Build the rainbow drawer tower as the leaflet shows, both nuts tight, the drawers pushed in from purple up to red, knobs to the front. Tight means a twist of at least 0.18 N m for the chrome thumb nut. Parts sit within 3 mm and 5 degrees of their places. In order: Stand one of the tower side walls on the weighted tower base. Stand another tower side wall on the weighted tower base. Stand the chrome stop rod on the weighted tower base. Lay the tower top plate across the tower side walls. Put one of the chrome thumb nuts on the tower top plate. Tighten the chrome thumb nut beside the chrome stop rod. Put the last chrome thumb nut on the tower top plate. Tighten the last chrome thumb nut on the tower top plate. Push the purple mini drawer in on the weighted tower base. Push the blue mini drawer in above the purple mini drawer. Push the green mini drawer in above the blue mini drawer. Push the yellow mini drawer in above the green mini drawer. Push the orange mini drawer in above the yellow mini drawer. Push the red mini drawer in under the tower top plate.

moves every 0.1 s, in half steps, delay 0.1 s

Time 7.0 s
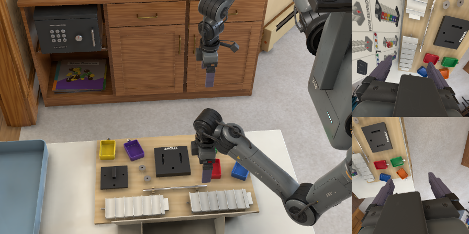C546 R534791581500600500491500600094e578675618 L528814493500600500491500600094e596783438

hold
R500494500 L500494500
R500480500e500482500 L500480500e500482500
R500464500e500464500 L500464500e500464500
R498454501e500456500 L498454501e500456500
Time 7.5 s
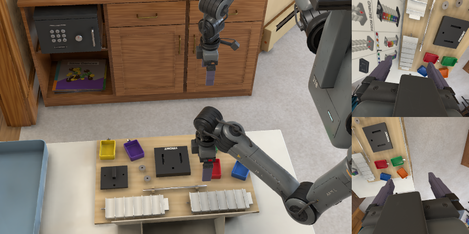C546 R534786581500600500491500600094e579671618 L528809493500600500491500600094e596779438

R500454500e502456499 L500454500e498458501
R502458499e500460500 L500458500e500460500
R500472500e494466500 L500472500e504462499
R500488500e493480498
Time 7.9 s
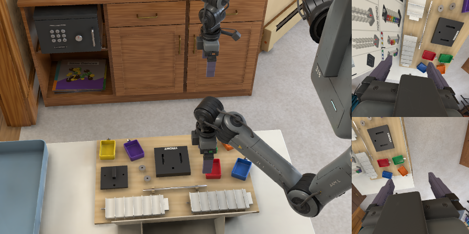C546 R534777581500600500491500600094e579662618 L528800493500600500491500600094e596770438

Re498496499 L502500499
hold
hold
hold
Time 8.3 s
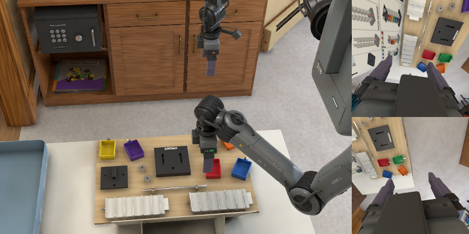C546 R534777581500600500491500600094e578661618 L529801493500600500491500600094e596769438

R500500500
Le492498492
Le484498486
Le482496486
Le480494487
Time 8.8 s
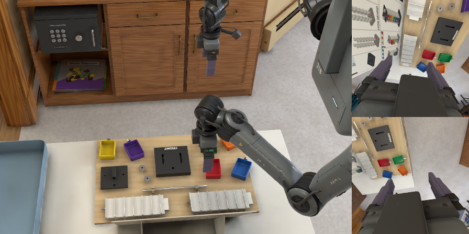C546 R534777581500600500491500600094e578661618 L528801493500600500491500600094e594769436

Le480494489
hold
hold
hold
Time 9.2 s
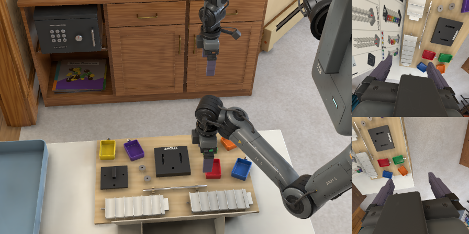C546 R534777581500600500491500600094e578661618 L528801493500600500491500600094e591768434

B501499500
B505494500
B510486500
B515477500
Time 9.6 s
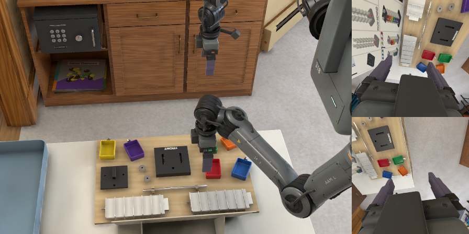C546 R533777582500600500491500600094e577661619 L527801494500600500491500600094e590768435

B521470500
B526464500
B529459500
B532454500
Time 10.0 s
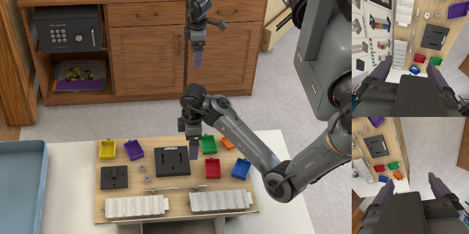C546 R519777598500600500491500600094e564661635 L514801510500600500491500600094e576768451

B535450501
B538447501
B539446500
B538446500
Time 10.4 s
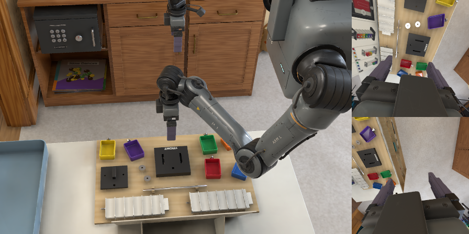C546 R500777620500600500490500600094e545661657 L495801532500600500491500600094e558768473

B537447500
B536449500
B534452500
B531456500
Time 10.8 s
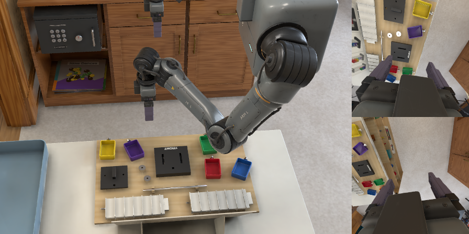C546 R482777641500600500490500600094e526661678 L477800553500600500491500600094e540768495

B528461500
B524467500
B519474501
B513481501
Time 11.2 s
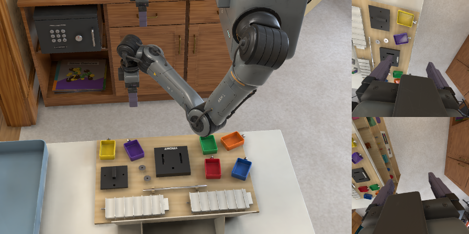C546 R469777655500600500490500600094e514661692 L464800567500600500491500600094e527768509

B508488500
hold
hold
L501500498
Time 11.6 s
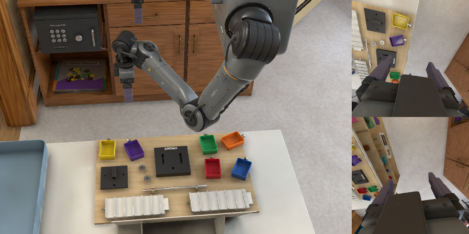C546 R467777658500600500490500600094e512661695 L462800570500600500491500600094e525768511

hold
hold
hold
hold
hold
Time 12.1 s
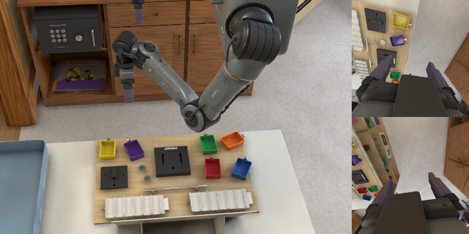C546 R467777658500600500490500600094e512661695 L462800570500600500491500600094e525768511

Le512504507
Le520506513
Le520504513
R501502498499498502500 L501506496501500502500
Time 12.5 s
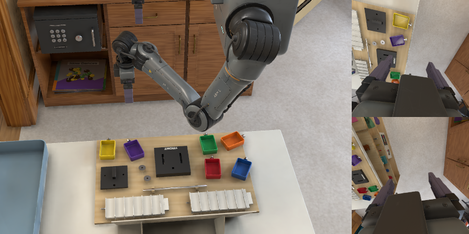C546 R467777658500600500490500600094e512661695 L462800570500600500490500600094e528769514

R505514480494488510500 L502534468498500515500e531516462
R510528462490478517500 L502566439497500528500
R514534455489474520500 L504580424496500532500
R512530455487472522500 L500576425497500534500
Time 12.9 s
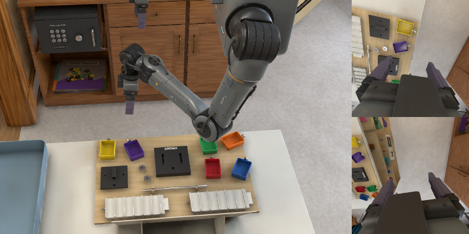C546 R469781652491599494479504598094e515665698 L462810561486599498490500600094e534772505

R510530456487472522500 L500572425498500536500
R512532455487472522500 L505568420498500532500
R514532455487472522500 L507556415500500508500
R512528455487474522500 L514546415501502483500
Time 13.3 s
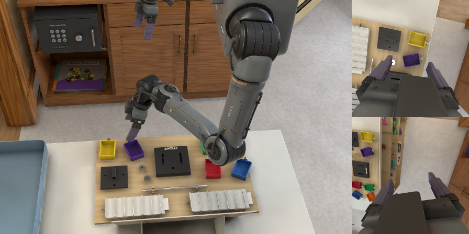C546 R472789641476595480454507589094e524677704 L463827541465594497490500600094e546772479

R513528459487474522500 L522538413504500468500
R515530456487472522500 L523530402502500464500
R514530455487472522500 L524528398502500462500
R514528455487472522500 L524528400502500462500
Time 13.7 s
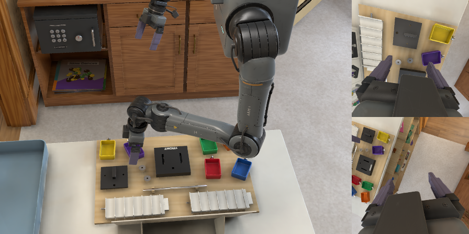C546 R475795631466587465436506576094e527684705 L468835520490600499491500600094e560775495

R514528455487472522500 L523526402502500462500
R516530454487472522500 L521522403502500462500
R520532451488470518500 L521520403502500462500
R523536448491468511480 L520522407502500464500
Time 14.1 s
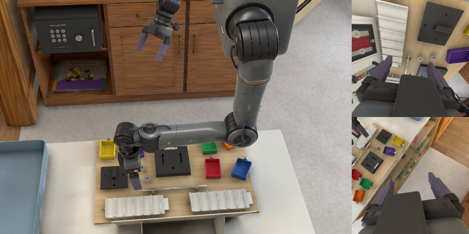C546 R478801622463579451422501562094e530694706 L473840501516599502491500600094e555775502

R526538445495466504500 L513532428503500472500
R526540445496464501500 L507538452501500481500
R527540447496462501500 L504528476
R529540446496462501500 L500512492
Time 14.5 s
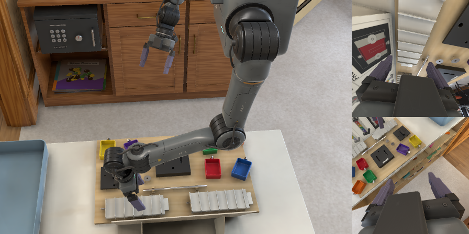C546 R485811608477575438406501535085e538717702 L476848486534594504491499600094e544774498

R529540446496464501500 L498504501
R531540446496464499500 L498502501
R529540446496462499500
R529540446496462501500
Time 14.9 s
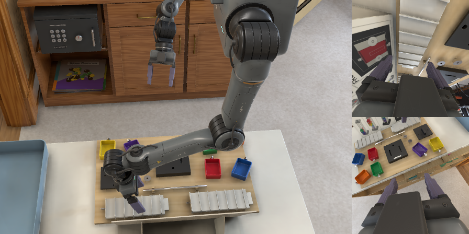C546 R491820596496572431400501507074e536734695 L476848486534594503491500600094e544774497

R527540449496464501500
R526538453498466501500
R517522470498480501500
R506506492500494500500
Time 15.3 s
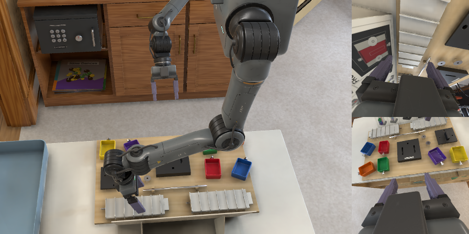C546 R496827587511571430401500485074e532743687 L476848486534594503491500600094e544774497

R501500504
hold
hold
hold
